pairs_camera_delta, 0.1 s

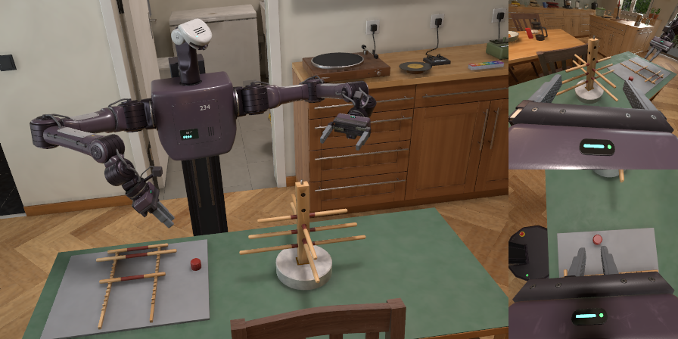R -256 153 1400, 61 70 37, 10 40 -91, 26. L 274 -86 1472, -50 63 -59, -84 -21 50, 110. Base. Camera 1732, -7 -87 -48

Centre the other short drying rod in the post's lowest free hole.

R: position x=-56 y=+17 z=+19 rotation rx=+1.7 ry=-0.5 rz=+0.7 | L: position x=+0 y=+0 z=+0 | base forward=+0 left=+0 turn_left=+0.0
